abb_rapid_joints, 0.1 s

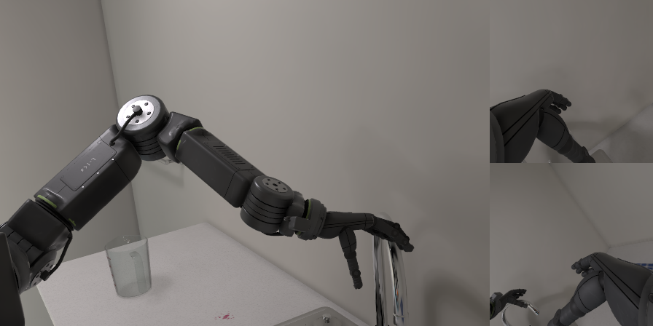R joints 27 18 -11 134 -139 66 -95, 495 -52 376, 23 96 -14, 97 -22 5, 81, tips 13 -10 103, 18 89 104, 3 90 105, -11 90 102, -24 88 86. L joints -39 135 28 102 -134 44 -58, 649 322 333, 51 -10 -85, -73 -57 -37, 81, tips 13 11 103, 18 -88 104, 4 -90 105, -11 -90 102, -24 -88 86. Torso joints 837. Camera 727 -519 733, -31 92 -25, 95 29 -11
T_ROB_R: MoveAbsJ [27.2,17.7,-10.9,134.1,-139.1,65.6,-94.5], vmax, fine, tool0;
T_ROB_R: g_MoveTo 80.6;
T_ROB_R: Set_thumb [12.5,-10.3,103.3];
T_ROB_R: Set_index [17.8,89.0,104.3];
T_ROB_R: Set_middle [3.3,89.6,105.3];
T_ROB_R: Set_ring [-10.6,89.9,102.2];
T_ROB_R: Set_little [-23.6,87.8,85.8];
T_ROB_L: MoveAbsJ [-38.9,135.2,28.2,102.3,-133.8,43.8,-58.2], vmax, fine, tool0;
T_ROB_L: g_MoveTo 80.6;
T_ROB_L: Set_thumb [12.7,10.6,103.2];
T_ROB_L: Set_index [17.9,-88.4,104.0];
T_ROB_L: Set_middle [3.8,-90.0,105.1];
T_ROB_L: Set_ring [-10.5,-90.1,102.1];
T_ROB_L: Set_little [-23.7,-87.9,85.7];
Set_torso [837.3];

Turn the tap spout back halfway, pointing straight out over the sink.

T_ROB_R: MoveAbsJ [27.3,17.7,-10.9,134.4,-139.1,65.8,-94.3], vmax, fine, tool0;
T_ROB_L: MoveAbsJ [-44.9,136.6,30.7,94.5,-133.9,40.2,-59.7], vmax, fine, tool0;
T_ROB_L: Set_thumb [12.6,10.3,103.3];
T_ROB_L: Set_index [17.9,-89.4,104.0];
T_ROB_L: Set_middle [3.7,-89.8,105.1];
Set_torso [836.4];
